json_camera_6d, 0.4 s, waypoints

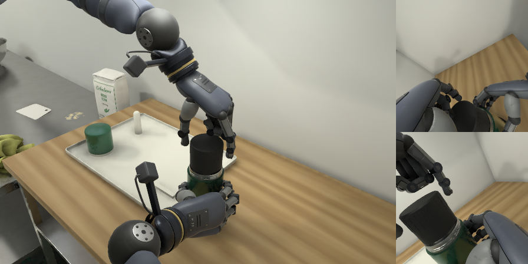R 13 115 634, -1 -15 99, 100 -3 0, 65, tips 21 9 125, 23 89 125, 5 88 125, -12 84 121, -28 84 109. L 17 26 586, -2 85 53, -91 -23 34, 51, tips 15 -2 124, 15 -92 125, 6 -44 74, -10 -40 66, -21 -39 59. Base. Camera 533, 2 -85 -52
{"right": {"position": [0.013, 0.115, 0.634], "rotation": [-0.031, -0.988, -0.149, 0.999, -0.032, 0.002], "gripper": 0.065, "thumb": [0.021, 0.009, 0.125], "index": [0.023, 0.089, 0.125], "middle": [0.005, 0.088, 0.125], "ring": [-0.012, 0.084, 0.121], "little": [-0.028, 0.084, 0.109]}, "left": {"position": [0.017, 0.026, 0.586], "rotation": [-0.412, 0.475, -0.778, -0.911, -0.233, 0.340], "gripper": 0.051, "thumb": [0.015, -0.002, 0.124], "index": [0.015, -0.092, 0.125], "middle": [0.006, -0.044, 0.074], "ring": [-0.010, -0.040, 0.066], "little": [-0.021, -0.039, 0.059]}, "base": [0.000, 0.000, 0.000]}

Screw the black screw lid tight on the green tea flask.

{"right": {"position": [0.013, 0.121, 0.637], "rotation": [-0.020, -0.990, -0.138, 1.000, -0.021, 0.008], "gripper": 0.050, "thumb": [0.020, 0.061, 0.108], "index": [0.021, 0.058, 0.121], "middle": [0.005, 0.070, 0.122], "ring": [-0.012, 0.077, 0.120], "little": [-0.028, 0.084, 0.109]}, "left": {"position": [0.018, 0.026, 0.588], "rotation": [0.109, 0.527, -0.843, -0.994, 0.037, -0.105], "gripper": 0.051, "thumb": [0.015, -0.001, 0.124], "index": [0.015, -0.092, 0.125], "middle": [0.006, -0.044, 0.074], "ring": [-0.010, -0.041, 0.065], "little": [-0.021, -0.039, 0.060]}, "base": [0.000, 0.000, 0.000]}
